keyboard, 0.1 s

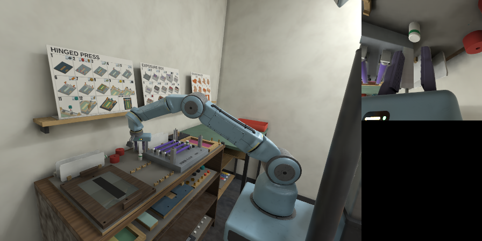R -226 357 860, -2 97 25, -100 0 -10, 28. Base. Camera 1254, 1 21 98, 100 -6 0

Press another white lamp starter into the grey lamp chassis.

-
